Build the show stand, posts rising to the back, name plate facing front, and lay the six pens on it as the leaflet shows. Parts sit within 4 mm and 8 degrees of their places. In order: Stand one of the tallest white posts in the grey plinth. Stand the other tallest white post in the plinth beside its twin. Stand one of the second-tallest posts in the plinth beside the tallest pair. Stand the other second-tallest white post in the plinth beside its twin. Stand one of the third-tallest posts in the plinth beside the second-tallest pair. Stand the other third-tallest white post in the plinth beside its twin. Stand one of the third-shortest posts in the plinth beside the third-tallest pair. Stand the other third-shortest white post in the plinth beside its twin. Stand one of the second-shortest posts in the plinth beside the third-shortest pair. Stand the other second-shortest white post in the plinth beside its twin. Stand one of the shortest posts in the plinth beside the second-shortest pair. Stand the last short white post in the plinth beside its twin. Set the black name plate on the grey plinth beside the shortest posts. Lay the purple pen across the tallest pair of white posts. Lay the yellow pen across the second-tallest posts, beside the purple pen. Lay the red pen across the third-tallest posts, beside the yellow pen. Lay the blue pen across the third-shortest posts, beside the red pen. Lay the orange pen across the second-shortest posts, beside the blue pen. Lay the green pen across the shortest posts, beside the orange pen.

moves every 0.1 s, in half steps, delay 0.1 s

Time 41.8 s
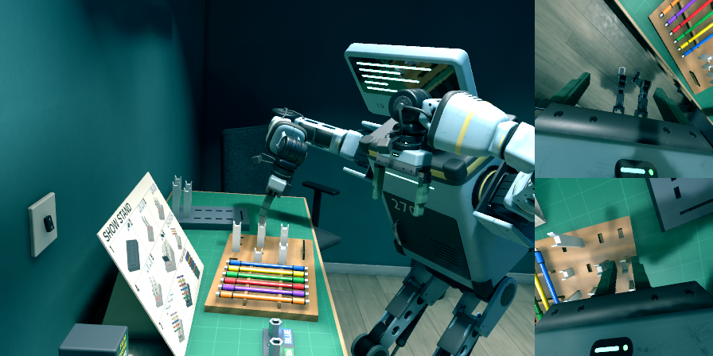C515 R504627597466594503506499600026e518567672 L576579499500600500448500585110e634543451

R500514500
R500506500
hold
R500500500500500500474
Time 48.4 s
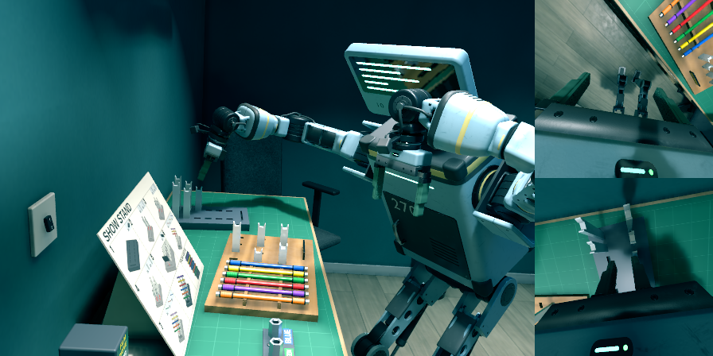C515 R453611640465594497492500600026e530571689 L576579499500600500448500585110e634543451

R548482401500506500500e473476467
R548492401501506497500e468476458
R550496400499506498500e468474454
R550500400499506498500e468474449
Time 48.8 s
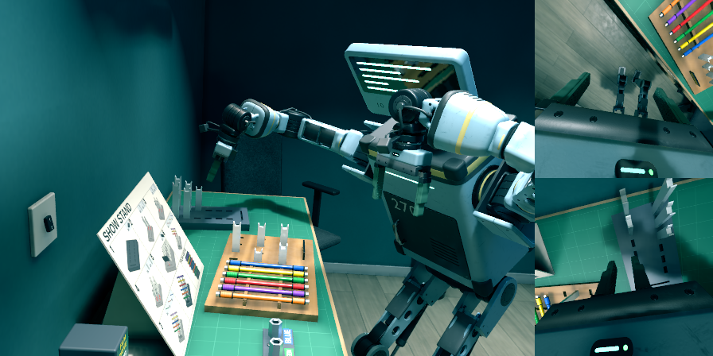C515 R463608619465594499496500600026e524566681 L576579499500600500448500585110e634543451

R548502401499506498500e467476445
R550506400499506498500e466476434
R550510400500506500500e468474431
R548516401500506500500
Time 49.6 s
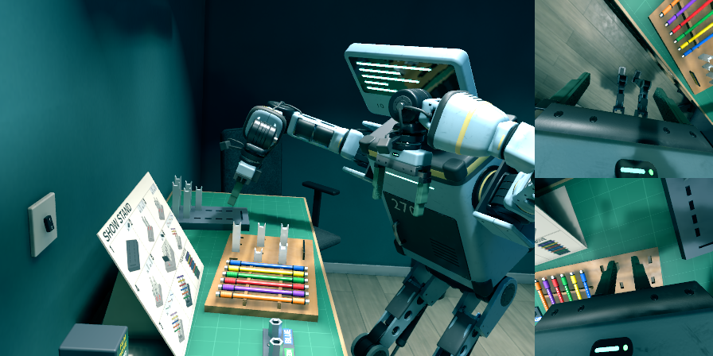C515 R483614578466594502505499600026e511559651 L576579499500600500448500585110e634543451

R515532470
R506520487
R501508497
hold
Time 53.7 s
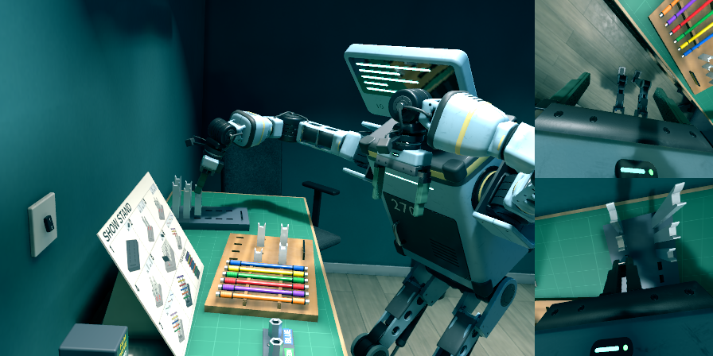C515 R450622630466594498490499600009e525571683 L576579499500600500448500585110e634543451

R500500500
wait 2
R500504500
R498508501498498501500
R498512501
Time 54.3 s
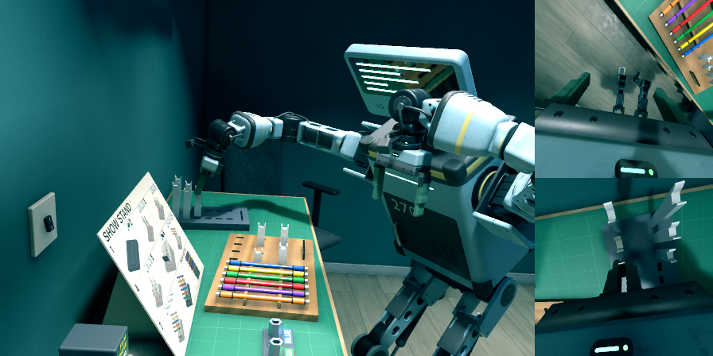C515 R450623630466594497490499599009e525571684 L576579499500600500448500585110e634543451

R500510500
R502510499
R500512500
hold
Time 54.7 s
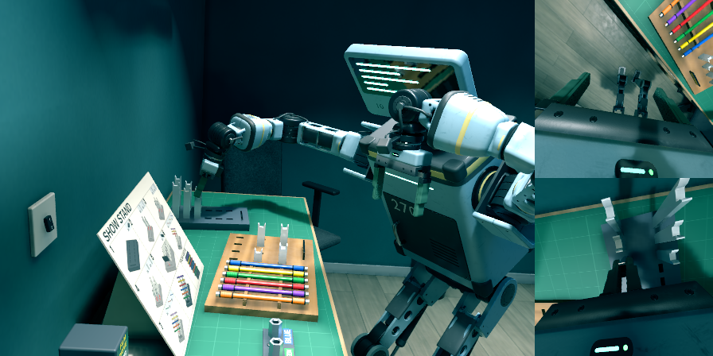C515 R450625630466594497489500599009e525572684 L576579499500600500448500585110e634543451

hold
hold
R500506500
R500514500
R500518500
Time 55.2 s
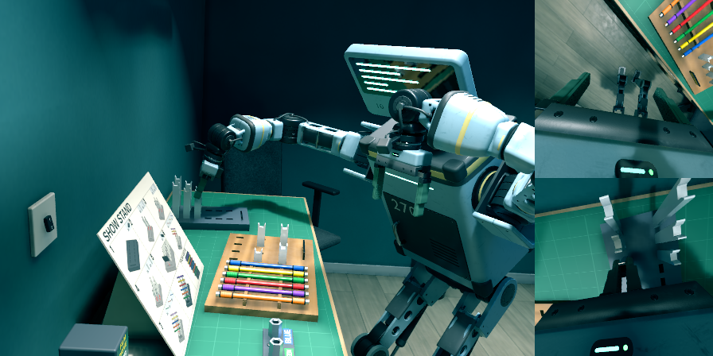C515 R450626630466594497489500599009e525572684 L576579499500600500448500585110e634543451

R499514498
R499508498
hold
hold
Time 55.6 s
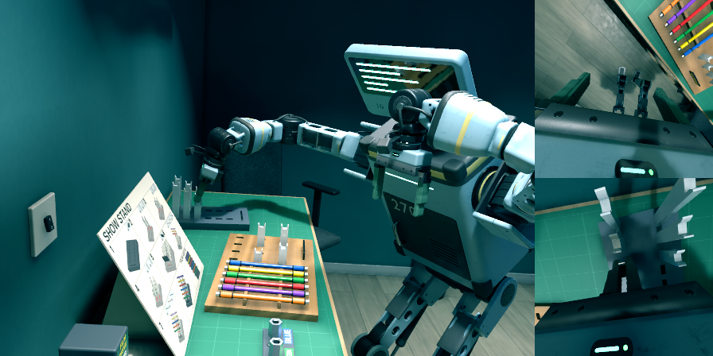C515 R450629630466594497490499599009e525573684 L576579499500600500448500585110e634543451

R500502500500500500517
hold
hold
hold
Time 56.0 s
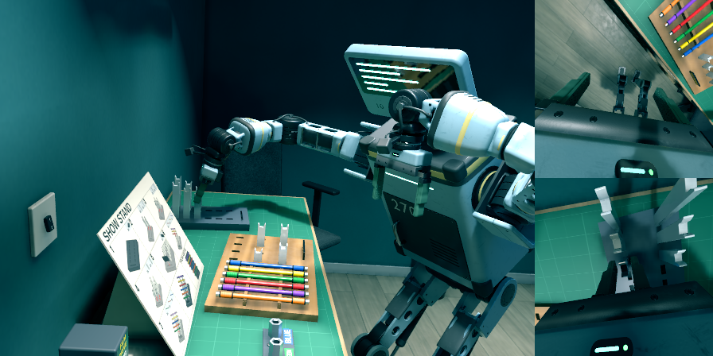C515 R450629630466594497490499599026e525573683 L576579499500600500448500585110e634543451

hold
hold
R500486500
R500470500
R500456500
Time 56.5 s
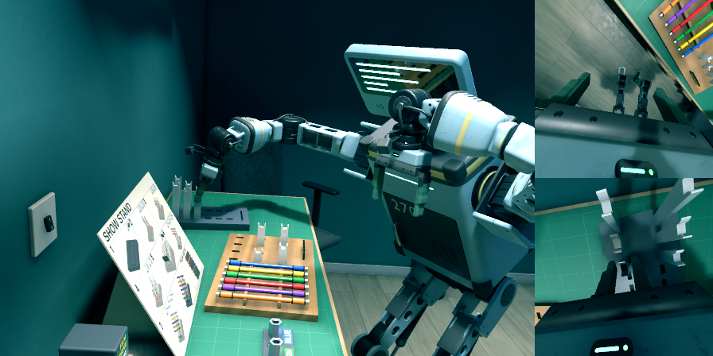C515 R450625630466594497489499599026e525572684 L576579499500600500448500585110e634543451

R503448498e502482499
R515446486
R532450472
R552464455500504500500
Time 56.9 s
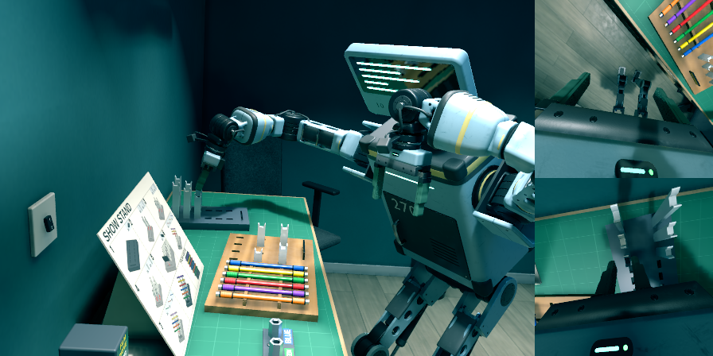C515 R453615627466594497489500599026e526569684 L576579499500600500448500585110e634543451

R569476443500506500500
R578486435500508500500
R580494434499508498500
R580502431499508498500e486480476
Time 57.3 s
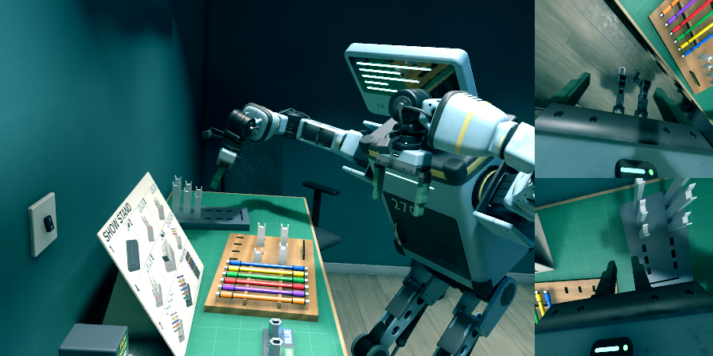C515 R469611614465594499495500600026e524567682 L576579499500600500448500585110e634543451

R580506431499508498500
R580510434499508498500
R580514434499508498500
R577518433500508500500
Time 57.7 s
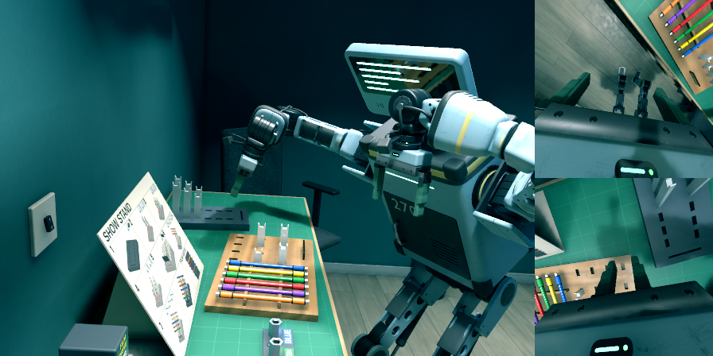C515 R486613599466594500501500600026e520564674 L576579499500600500448500585110e634543451

R576524436500506500500e472482442
R570530442499506498500e475484443
R559534451
R539536468
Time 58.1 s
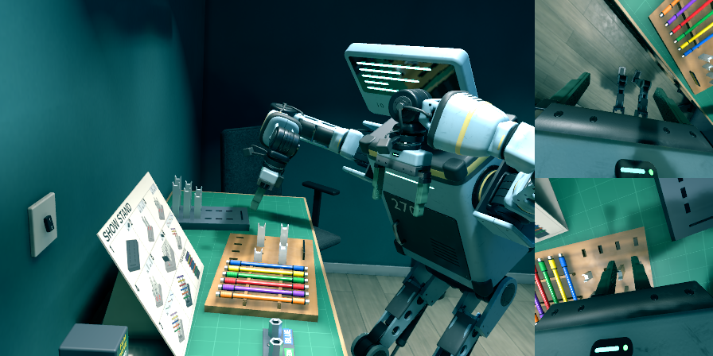C515 R501619587466594502506500600026e514561662 L576580499500600500448500585110e634543451

R521530481
R509518492
R503508498500500500500
hold
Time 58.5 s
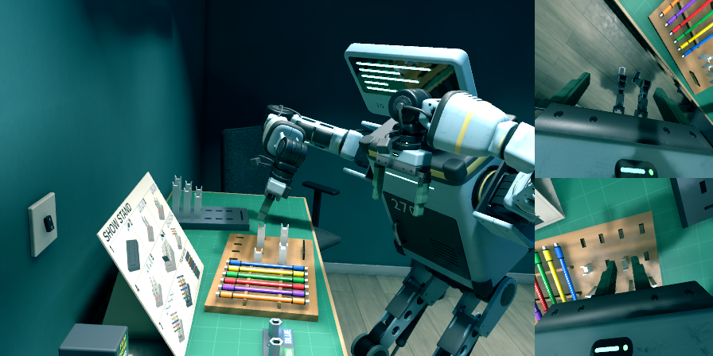C515 R504624584466594502506500600026e513562659 L576579499500600500448500585110e634543451

hold
R500520500
R501540497502500499500
R501544497
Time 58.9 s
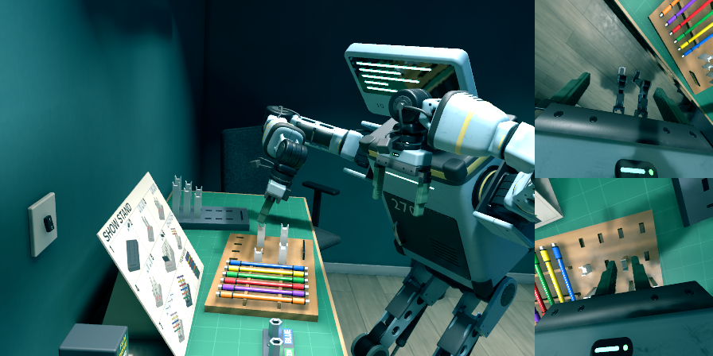C515 R504628584466594502506499600026e512564658 L576579499500600500448500585110e634543451

R499536498
R501524502
R501512502
R500506500
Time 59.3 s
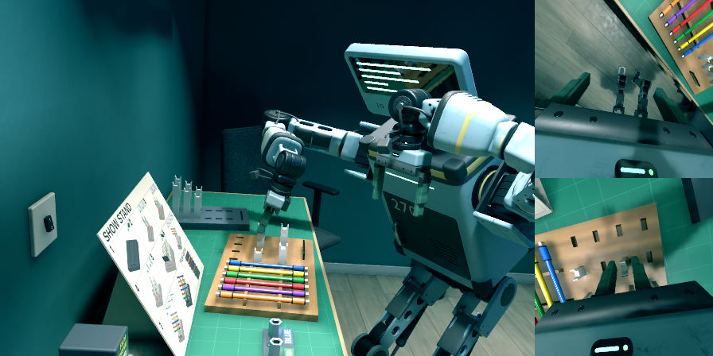C515 R504633584466594503506499600026e511566657 L576579499500600500448500585110e634543451

hold
hold
R500498500501500502474
hold
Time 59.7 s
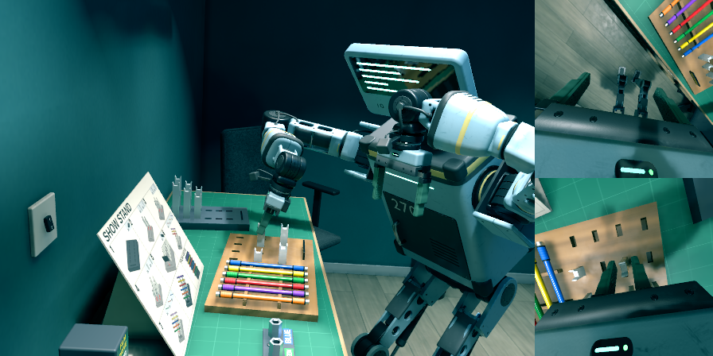C515 R504633584466594503506499600011e511566657 L576579499500600500448500585110e634543451

R500500500
hold
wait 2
R500486500e502488503
R500472500e504482502
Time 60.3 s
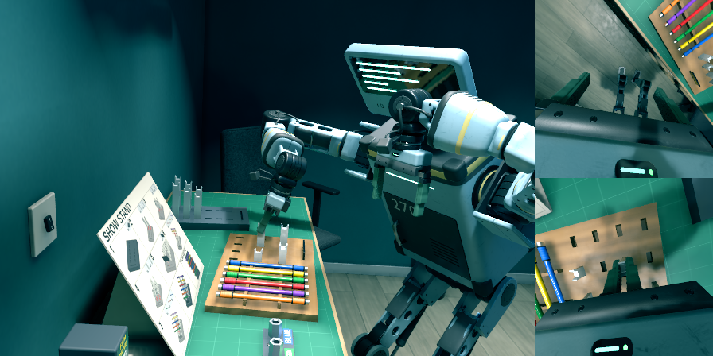C515 R504633584466594503506499600009e511566657 L576579499500600500448500585110e634543451

R500460500e505480504
R498452504e507480508
R489448516e513480525
R477446532
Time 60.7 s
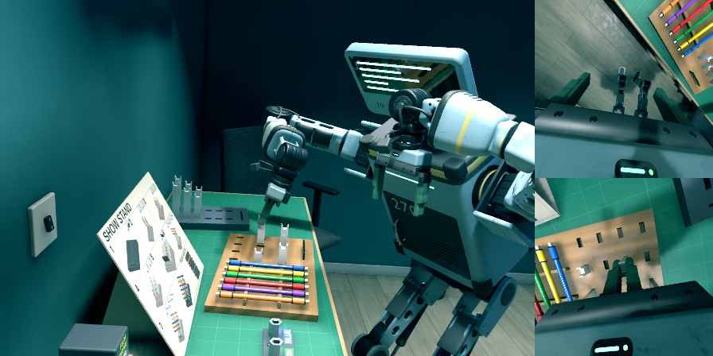C515 R503623586466594503506499600009e513561660 L576580498500600500448500585110e634543451

R461454556500498500500
R448466573500496500500
R441478584500494500500
R439486585500494500500
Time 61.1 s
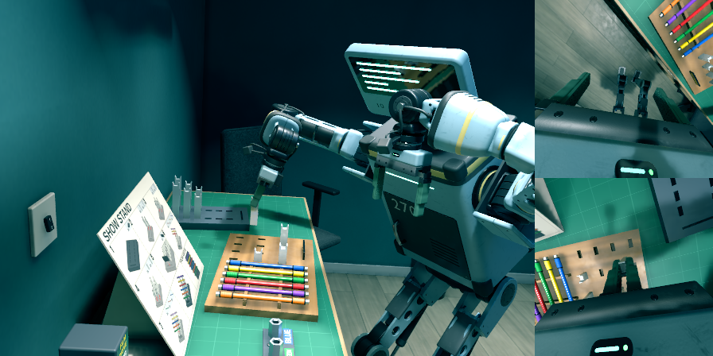C515 R494615597466594502503499600009e520564675 L576579499500600500448500585110e634543451

R439492585500494500500
R439496585501494502500
R440502587501494502500
R440506587501494502500
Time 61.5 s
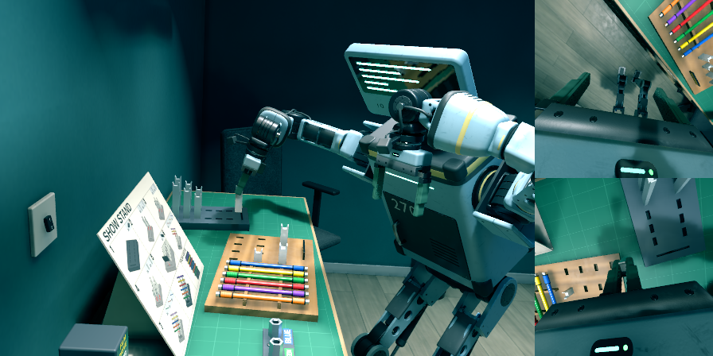C515 R480614618466594500498500600009e529571688 L576579499500600500448500585110e634543451

R439508585500494500500
R439510585500494500500
R439516585500494500500
R441522581501494502500
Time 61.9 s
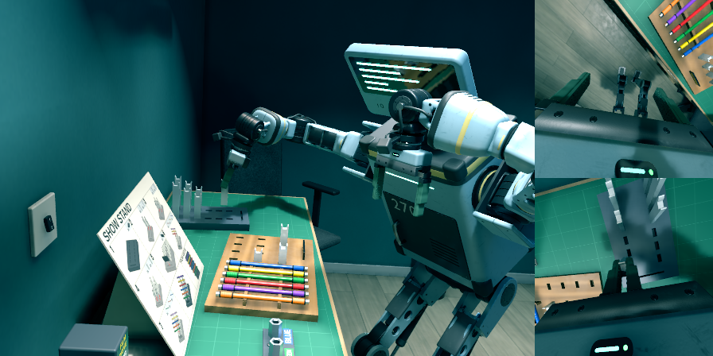C515 R469616634466594498494500600009e536575695 L576579499500600500448500585110e634543451

R448530573501494502500
R457534561
R471534541
R483530522
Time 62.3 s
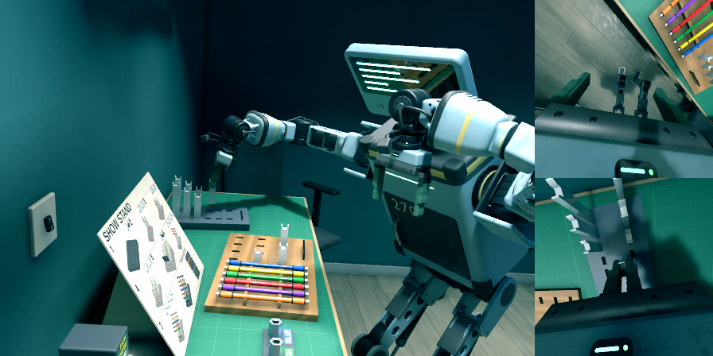C515 R458623650466594497490500600009e538577697 L576579499500600500448500585110e634543451

R493520509
hold
hold
R500498500
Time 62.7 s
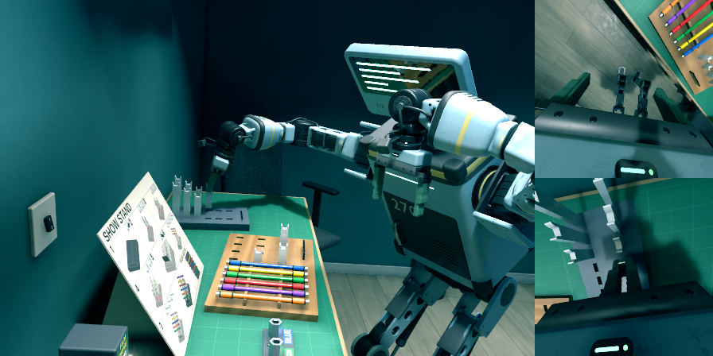C515 R457626651466594497490500600009e538578697 L576579499500600500448500585110e634543451

hold
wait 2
R502506499500498500500
R502514499
R502516499
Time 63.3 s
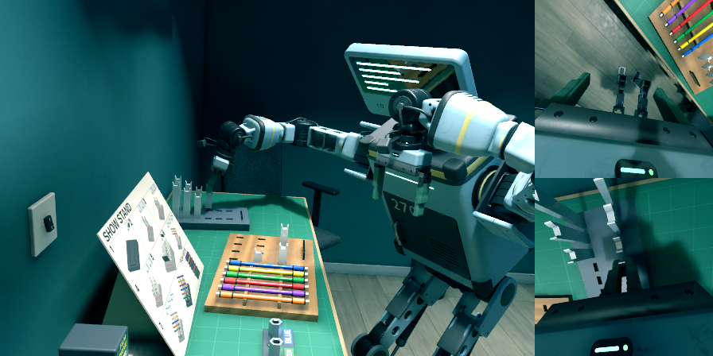C515 R457627651466594497490500599009e539578697 L576579499500600500448500585110e634543451

R500512500
R500510500
R500510500
R500508500
